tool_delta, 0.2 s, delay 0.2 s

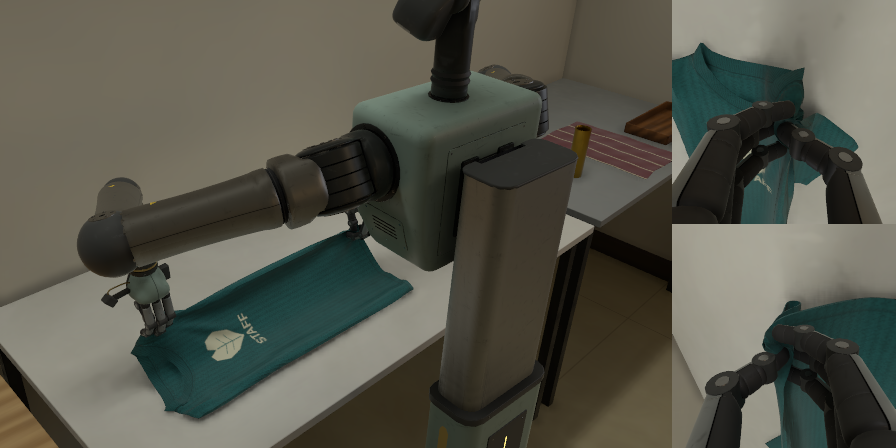R 71 951 1592, -28 91 30, 64 41 -65, 0, tips 0 -4 142, 23 -1 142, 0 14 147, -23 3 144. L -361 949 1179, 3 100 2, -69 0 72, 0, tips 0 3 141, 23 0 142, 0 -13 147, -23 -3 144. Base. Camera 1064, 1 51 86, 100 -2 0

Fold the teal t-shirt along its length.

R501507465483500500499t500517490i500498499m500483494r500493497 L501478471502497500500t500486491i500501500m500516494r500505498
